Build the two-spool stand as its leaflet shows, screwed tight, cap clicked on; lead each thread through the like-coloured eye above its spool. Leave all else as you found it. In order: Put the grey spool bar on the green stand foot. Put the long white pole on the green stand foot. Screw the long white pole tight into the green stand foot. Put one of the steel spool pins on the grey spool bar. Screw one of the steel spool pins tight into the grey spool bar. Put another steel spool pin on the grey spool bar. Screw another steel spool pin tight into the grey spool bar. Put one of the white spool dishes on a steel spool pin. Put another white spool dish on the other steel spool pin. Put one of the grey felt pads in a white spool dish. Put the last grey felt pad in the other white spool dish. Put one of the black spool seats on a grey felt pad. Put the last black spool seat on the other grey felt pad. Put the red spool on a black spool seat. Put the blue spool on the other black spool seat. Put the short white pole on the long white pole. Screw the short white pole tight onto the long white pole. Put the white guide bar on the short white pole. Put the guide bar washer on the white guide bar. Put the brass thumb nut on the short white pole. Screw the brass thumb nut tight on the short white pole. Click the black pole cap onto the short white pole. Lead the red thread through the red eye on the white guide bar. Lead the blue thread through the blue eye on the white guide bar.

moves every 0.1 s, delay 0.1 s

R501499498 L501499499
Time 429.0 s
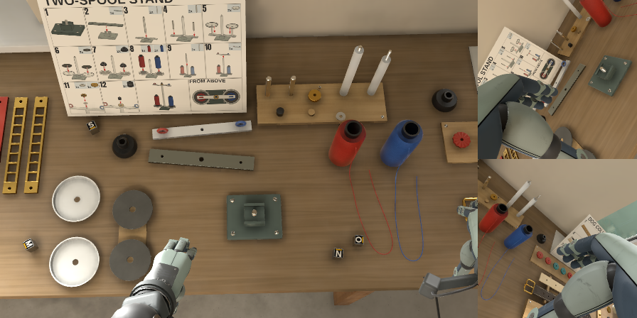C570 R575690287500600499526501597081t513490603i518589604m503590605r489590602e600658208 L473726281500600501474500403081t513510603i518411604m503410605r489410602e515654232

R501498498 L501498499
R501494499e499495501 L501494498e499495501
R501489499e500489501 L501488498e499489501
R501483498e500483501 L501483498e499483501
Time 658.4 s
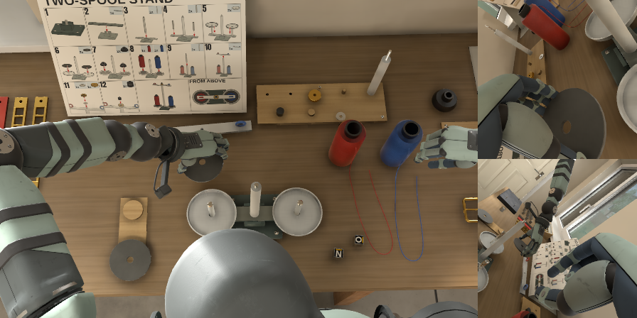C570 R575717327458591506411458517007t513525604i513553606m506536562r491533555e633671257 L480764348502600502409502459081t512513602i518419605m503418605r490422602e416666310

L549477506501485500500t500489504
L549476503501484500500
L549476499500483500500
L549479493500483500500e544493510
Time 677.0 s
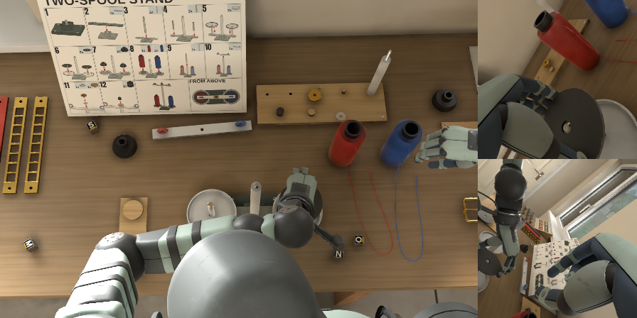C570 R575717327458591506411458517007t513525604i513553606m506536562r491533555e633671257 L527764325500600503476503403081t512512603i517418606m503419606r490421602e446730288

hold
hold
L500500499
L500501499
L500502499
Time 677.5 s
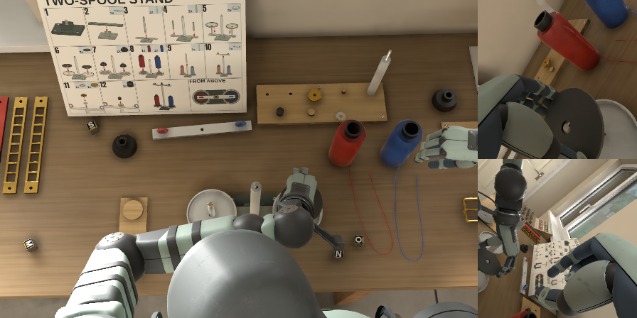C570 R575717327458591506411458517007t513525604i513553606m506536562r491533555e633671257 L527764325500600503476503403081t512512603i517418605m503419606r490422602e446730288

L499503499
L499503499
L499503499
L499502499
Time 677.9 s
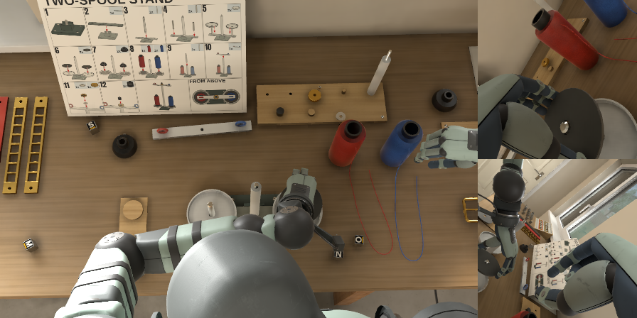C570 R575717327458591506411458517007t513525604i513553606m506536562r491533555e633671257 L527765325500600503476503403081t512512603i517418605m503419606r490422602e446730289

L499501499
hold
hold
L499509499
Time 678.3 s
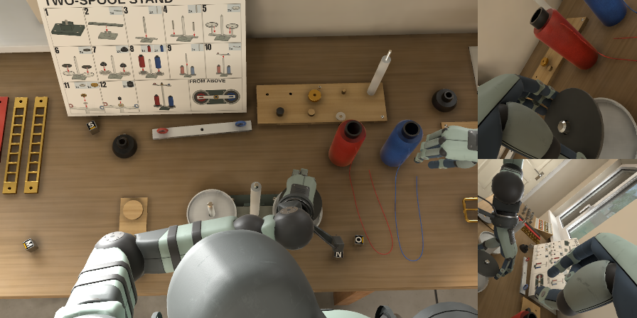C570 R575717327458591506411458517007t513525604i513553606m506536562r491533555e633671257 L527766325500600503476503403081t512512603i517418605m503419606r490422602e446730289

L500519499
L500524499
L499522499
L499518499
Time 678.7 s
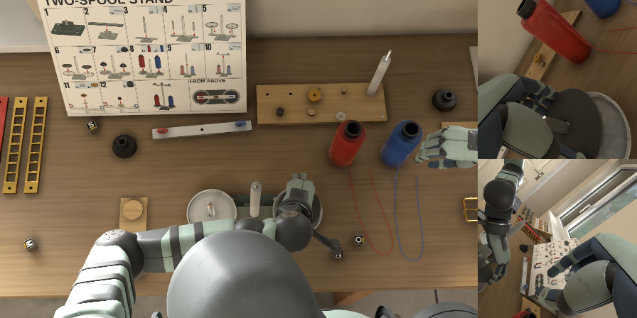C570 R575717327458591506411458517007t513525604i513553606m506536562r491533555e633671257 L527774325500600503476503403081t512512603i517418605m503419606r490422602e446729289

L499513499
L500507499
Lt501492503i500503501m501505500r499501500
Lt500497501i500501500m500502500r500501500
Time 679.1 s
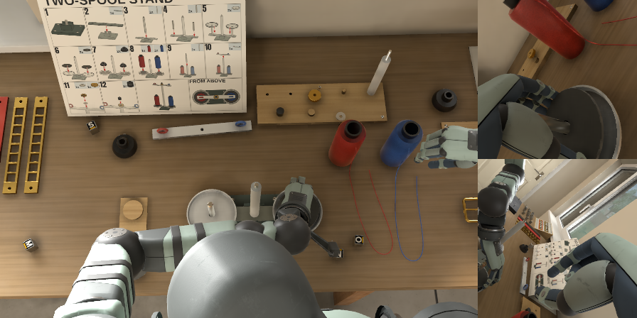C570 R575717327458591506411458517007t513525604i513553606m506536562r491533555e633671257 L527779326500600503477503403081t512512603i517418605m503419606r490422602e446729290

Lt501500500i500499500m500499500r500499500
Lt500501500
Li500499500m500499500r500498500
Lt500501499i500499500m500499500
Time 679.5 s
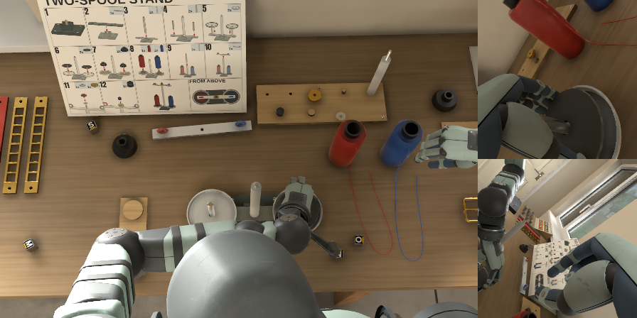C570 R575717327458591506411458517007t513525604i513553606m506536562r491533555e633671257 L527779326500600503476503403081t512514602i517416605m503418606r490421602e446729290

Lt500502498i500497500m500497500r500496500
Lt500505497i500493498m500493500r500493500
Lt501503498i500493497m500491498r500491500
Lt501500500r500490498
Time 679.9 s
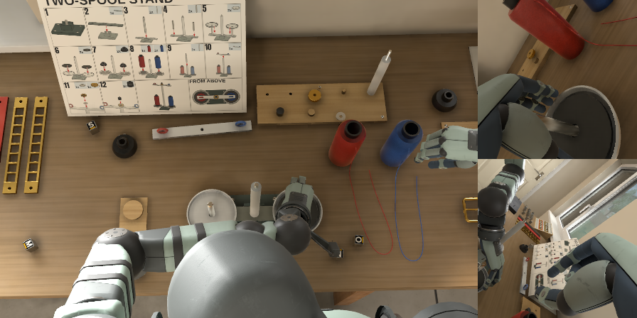C570 R575717327458591506411458517007t513525604i513553606m506536562r491533555e633671257 L527779325500600503476503403081t512517600i517412604m503413606r490415602e446729290

Lt501498501
Lt500497501
Lt500497502
Lt500498501
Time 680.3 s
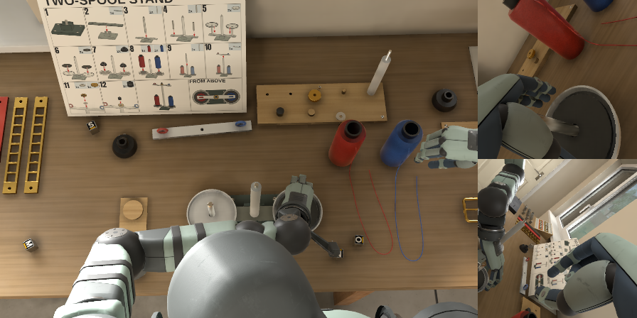C570 R575717327458591506411458517007t513525604i513553606m506536562r491533555e633671257 L527779326500600503476503403081t513515601i517408602m503408604r490407600e446729290

hold
L499498499
L499489499
L499479499
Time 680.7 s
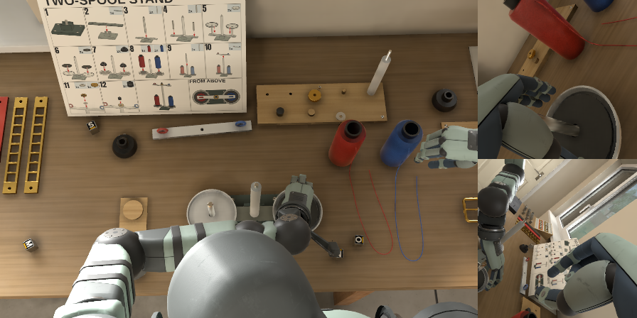C570 R575717327458591506411458517007t513525604i513553606m506536562r491533555e633671257 L527778326500600503476503403081t513513601i517408602m503408604r490407600e446729290

L499467499
L499460496500501500500t500503499i501497499m500497499r500497499
L500464485500505500500t500506497i501494497m500494497r500494497
L500473472500510500500
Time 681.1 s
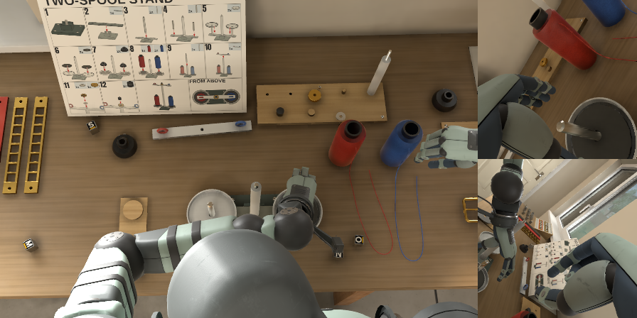C570 R575717327458591506411458517007t513525604i513553606m506536562r491533555e633671257 L527764324500600503475503403081t512515601i518407602m503406603r490405600e446730289

L499485462500515500500
L497494456500518500500i500499499
L490503458500519500500
L482509463500519500500
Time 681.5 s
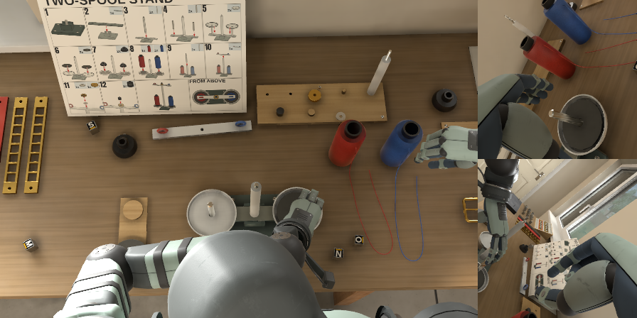C570 R575717327458591506411458517007t513525604i513553606m506536562r491533555e633671257 L527759308501600503454503411081t513519599i518402599m503402601r490401597e442732284

L472517470500519500500
L463523476500519500500
L458526480500518500500e446484478
L456528480500518500500
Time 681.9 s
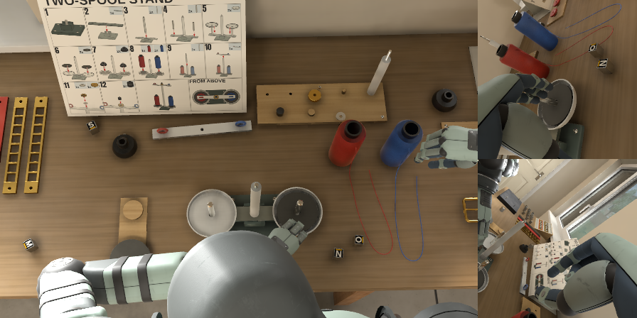C570 R575717327458591506411458517007t513525604i513553606m506536562r491533555e633671257 L514767297501600503431502427081t513519599i518402599m503402601r490401597e425730278

L456527481500518500500e451473482
L455525483499518500500e456471483
L452521486499517500500
L449517491500515500500
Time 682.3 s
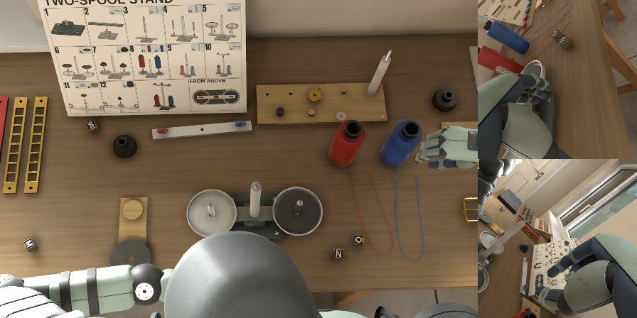C570 R575717327458591506411458517007t513525604i513553606m506536562r491533555e633671257 L495778290501600502415502448081t513519599i518402599m503402601r490401597e404720270

L446510498500513499500
L446504503500510499500
L447498507500507500500e477462486
L448494510499505500500e481464485
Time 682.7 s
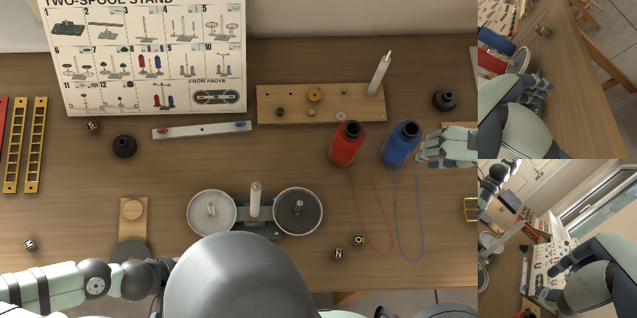C570 R575717327458591506411458517007t513525604i513553606m506536562r491533555e633671257 L470781290502600502407502464081t513519599i518402599m503402601r490401597e387699262

L449490514499504500500e484465486
L450488515500503500500
L452488515500503500500
L455490514500503500500
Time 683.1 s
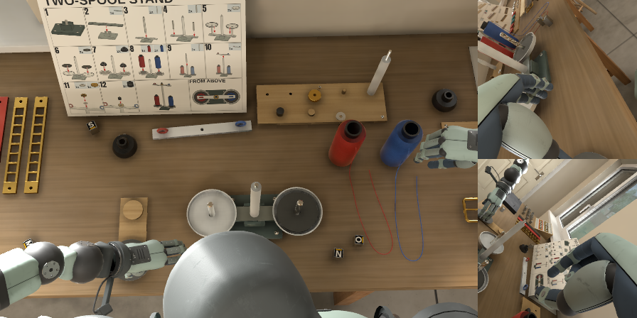C570 R575717327458591506411458517007t513525604i513553606m506536562r491533555e633671257 L451777295502600501405502468081t513519599i518402599m503402601r490401597e382688258

L466492510
L478495506500501500500
L489497503
hold
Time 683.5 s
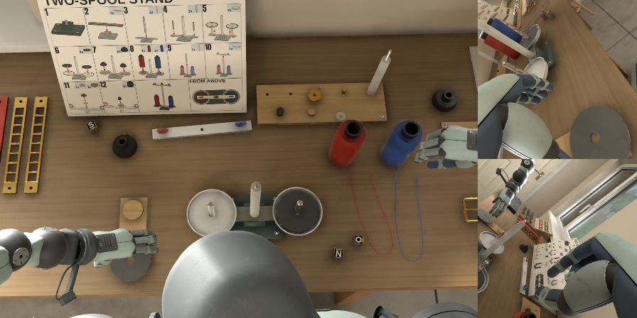C570 R575717327458591506411458517007t513525604i513553606m506536562r491533555e633671257 L438774300502600501404502471081t513519599i518402599m503402601r490401597e380680254

hold
L500500499
hold
hold
L500500499
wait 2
L501507499
L501515500
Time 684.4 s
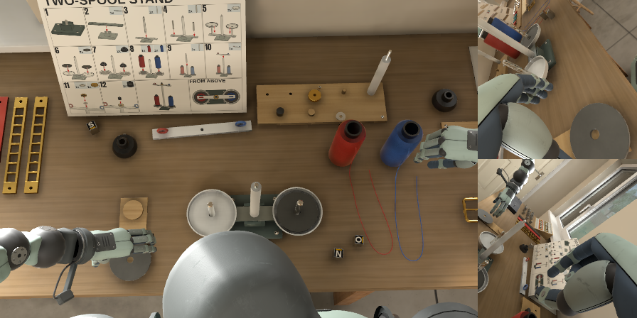C570 R575717327458591506411458517007t513525604i513553606m506536562r491533555e633671257 L438774300502600501404502471081t513519599i518402599m503402601r490401597e380681255

L500519500
L500519500
L501519500
L501519499
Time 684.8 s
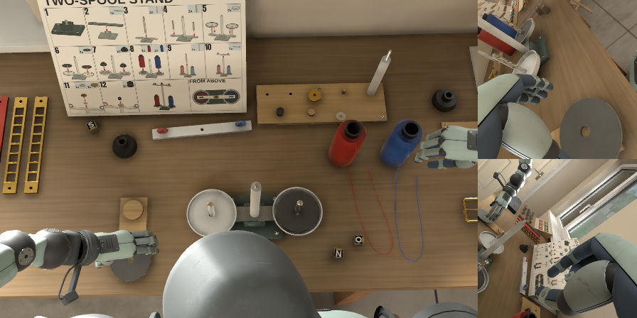C570 R575717327458591506411458517007t513525604i513553606m506536562r491533555e633671257 L438781300502600501404502471081t513519599i518402599m503402601r490401597e381685257

L500517500
L500515500
L500509499
hold
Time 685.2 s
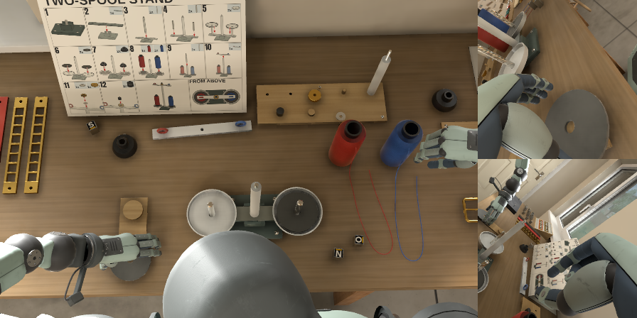C570 R575717327458591506411458517007t513525604i513553606m506536562r491533555e633671257 L438788300502600501404502471081t513519599i518402599m503402601r490401597e383689260

hold
Lt500498501i500501501m501502501r500503502
Lt500494503i500505503m501506503r500506503
Lr500506503
Lt500496502i500506503m500505503r500506503
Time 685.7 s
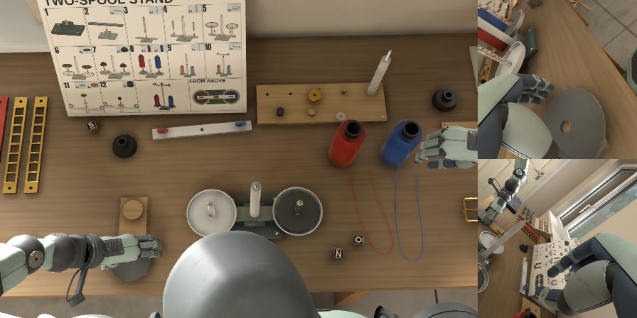C570 R575717327458591506411458517007t513525604i513553606m506536562r491533555e633671257 L438789300502600501404502471081t513518599i518403600m504404602r490403599e383690260

Li500505503m500505502r500505502
Lt500499501m500505502r500505501
Lt500497502i500504502m500505501r500505501
Lt500496502i500505502m500504501r500505500
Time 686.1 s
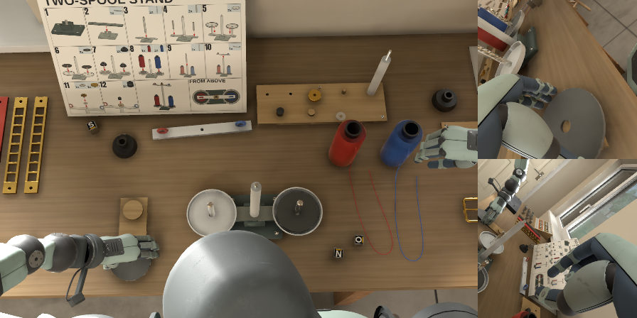C570 R575717327458591506411458517007t513525604i513553606m506536562r491533555e633671257 L438789300502600501404502471081t513514602i518410604m504410605r490410602e383690260

Lt500494502i500505501m500505500r500506500
Lt500494502i500505501m500504500r500505500
Lt500499500i500499500m500499500r500505500
Lt500495501i500501500m499500500r500502500
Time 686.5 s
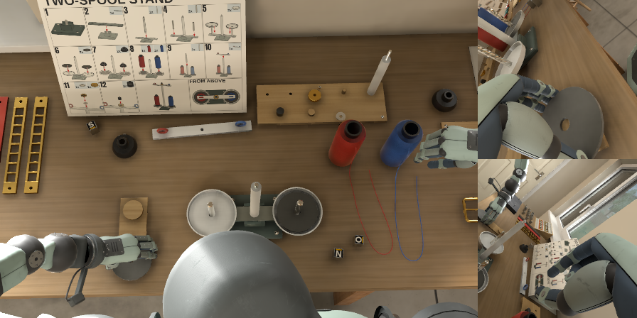C570 R575717327458591506411458517007t513525604i513553606m506536562r491533555e633671257 L438789300502600501404502471081t512511603i518414605m504415605r490417602e383690260

Lt500491502i500504501m500501500
Lt500490503i499507502m500503500
Lt500488503i499507502m500507500r500503501
Lt500488503i500510501
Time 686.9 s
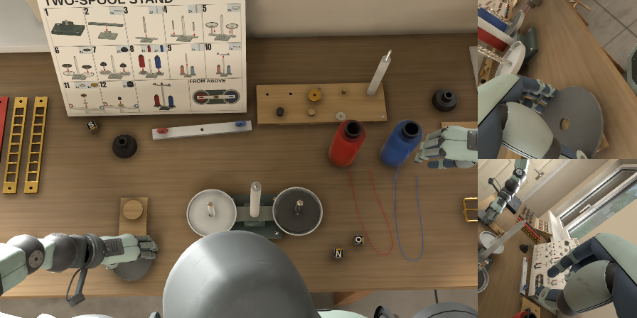C570 R575717327458591506411458517007t513525604i513553606m506536562r491533555e633671257 L438789300502600501404502471081t513509604i518414605m503414605r490419602e383690260

Li500509501
Lt500487503r500501500
hold
L499499499
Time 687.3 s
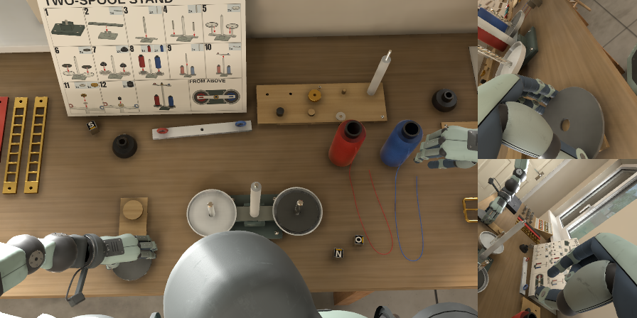C570 R575717327458591506411458517007t513525604i513553606m506536562r491533555e633671257 L439789300502600501404502471081t512510603i518416605m503416605r490420603e383690260

L500491499
L501481500
L505473502
L511470505
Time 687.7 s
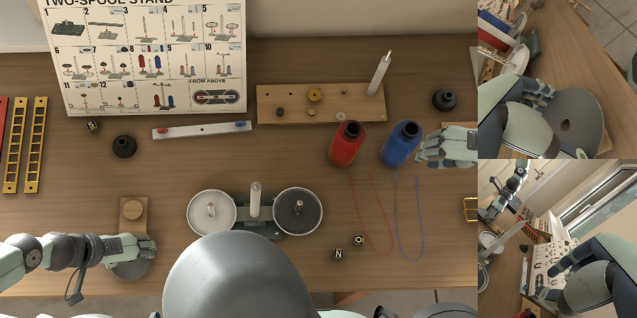C570 R575717327458591506411458517007t513525604i513553606m506536562r491533555e633671257 L439785300502600501404502471081t512510603i518416605m503416605r490420602e382687259

L523470511e500498503
L534471516e504507512
L540472518e507511520
L542470519e509512525
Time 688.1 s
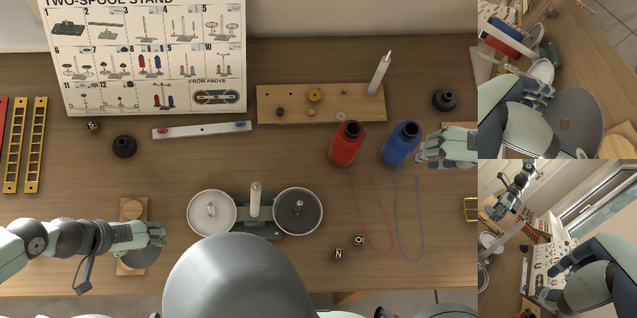C570 R575717327458591506411458517007t513525604i513553606m506536562r491533555e633671257 L448773305502600501404502471081t512510603i518416605m503416605r490420602e382686260

L542470518
L541471517
L542477521
L541485524
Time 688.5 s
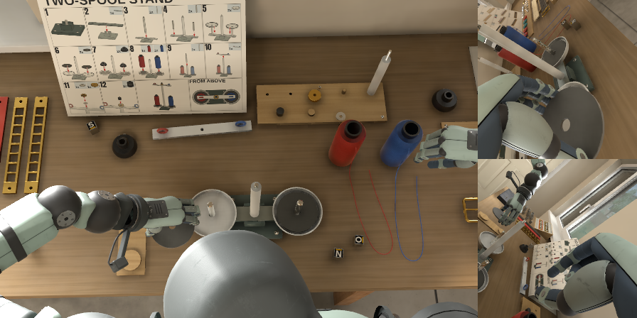C570 R575717327458591506411458517007t513525604i513553606m506536562r491533555e633671257 L466761313502600501404502471081t512510603i518416605m503416605r490420602e387690272

L535493523
L527501519e523513526
L515509510e515513513
L504513502e507510503
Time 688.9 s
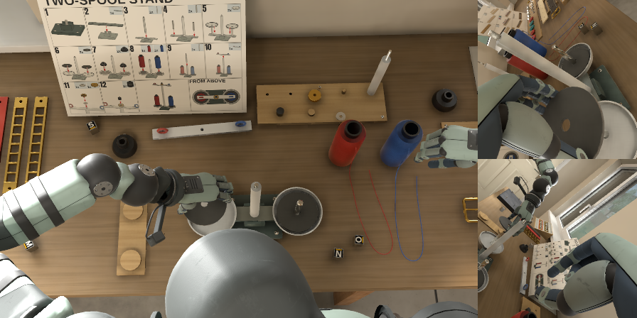C570 R575717327458591506411458517007t513525604i513553606m506536562r491533555e633671257 L481757323502600501404502471081t512510603i518416605m503416605r490420602e397696287

L499509499t499487503
hold
hold
hold
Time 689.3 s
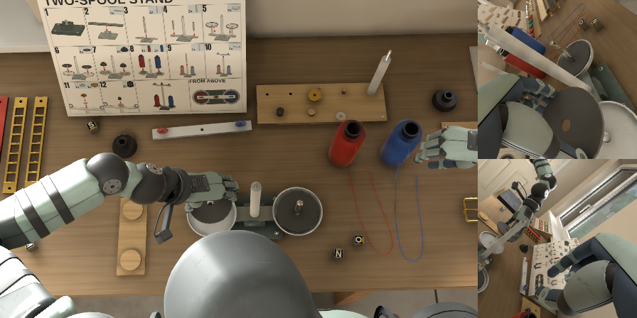C570 R575717327458591506411458517007t513525604i513553606m506536562r491533555e633671257 L482761324502600501404502471081t512510603i518416605m503416605r490420602e398698287

hold
L498500498
L498500497
L498501497
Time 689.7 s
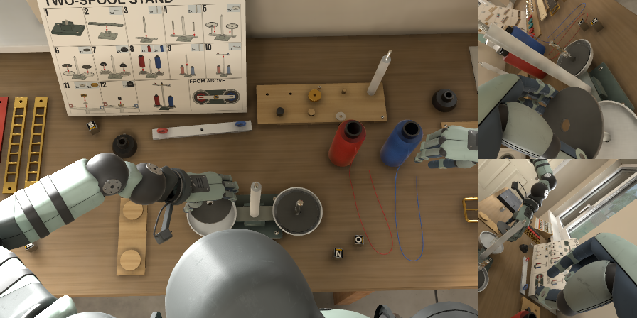C570 R575717327458591506411458517007t513525604i513553606m506536562r491533555e633671257 L482761324502600501404502471081t512510603i518416605m503416605r490420602e398698287

L499502499
L499504499
L500504499
L500504499
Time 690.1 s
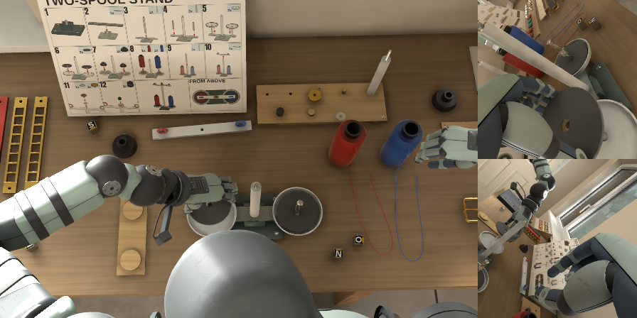C570 R575717327458591506411458517007t513525604i513553606m506536562r491533555e633671257 L481763323502600501404502471081t512510603i518416605m503416605r490420602e398698287

L500503499
L499503499
L499503499
hold
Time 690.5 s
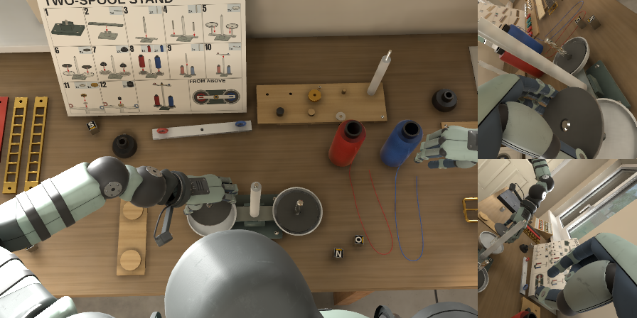C570 R575717327458591506411458517007t513525604i513553606m506536562r491533555e633671257 L482764323502600501404502471081t512510603i518416605m503416605r490420602e398699287

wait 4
Lt501488503m501505501
hold
hold
L499506499
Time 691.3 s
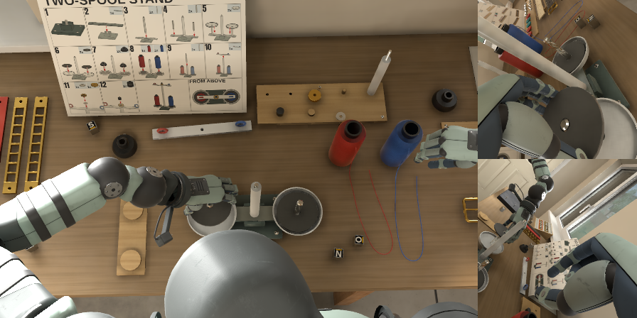C570 R575717327458591506411458517007t513525604i513553606m506536562r491533555e633671257 L482764323502600501404502471081t512510603i518416605m504416605r490420602e398699287

L499514499
L499520499
L499522499
L499520499
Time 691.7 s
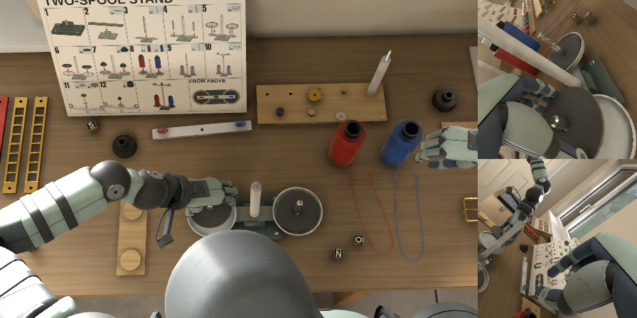C570 R575717327458591506411458517007t513525604i513553606m506536562r491533555e633671257 L481771324502600501404502471081t513510603i518416605m504416606r490420602e400702286

L499516499e505510497
L499512499
L499509499
L499505499
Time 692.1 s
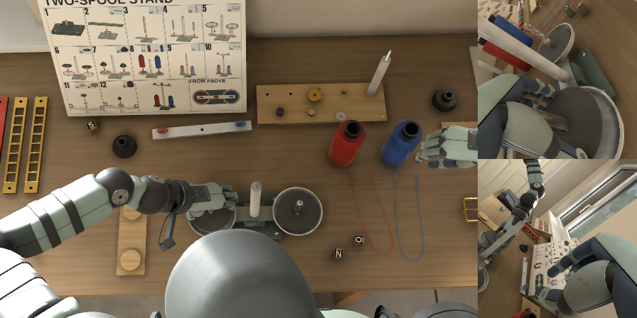C570 R575717327458591506411458517007t513525604i513553606m506536562r491533555e633671257 L481777324502600501404502471081t513510603i518416605m504416606r490420602e401705285

Lt500491502i500505501m500504500
Lt500497501i500502500m500501500
Lt500501500i500499500m500499500r500499500
hold
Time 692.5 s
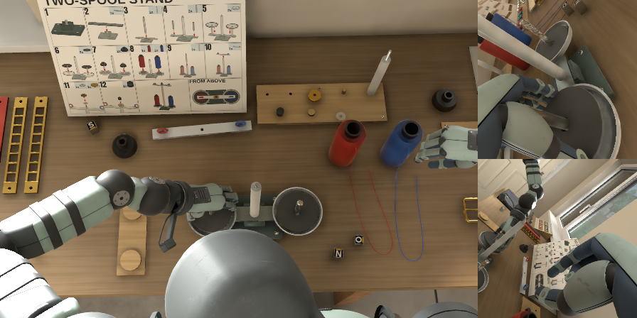C570 R575717327458591506411458517007t513525604i513553606m506536562r491533555e633671257 L481778324502600501404502471081t513511603i518415605m504415605r490420602e401706285

Lt500501500i500499500m500499500r500498500
Lm500499500
Lt500503498i500498500m500497500r500497500
Lt500506497i500493498m500494498r500493500
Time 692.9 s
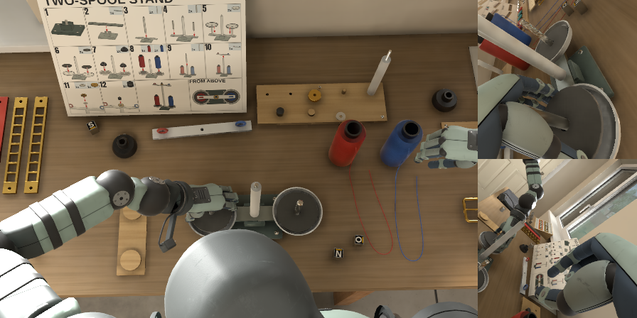C570 R575717327458591506411458517007t513525604i513553606m506536562r491533555e633671257 L481778323502600501404502471081t513512603i518414605m504414606r490418602e401706285

Lt500504498r500490498
Lt500501499i500497498r500491498
Lt500498501
Lt501498501m499499500
